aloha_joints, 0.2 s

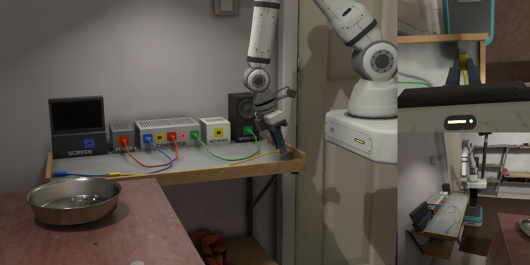R joints 15 33 138 -6 28 168, 316 -90 38, -33 5 -94, -4 100 7, 13. Torso joints 544. Base. Camera 921 1328 442, -23 -95 -22, -97 25 -3
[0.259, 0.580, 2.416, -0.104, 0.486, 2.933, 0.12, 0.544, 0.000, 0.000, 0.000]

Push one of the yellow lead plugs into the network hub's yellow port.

[0.263, 0.509, 2.373, -0.205, 0.599, 2.845, 0.00, 0.544, 0.000, 0.000, 0.000]
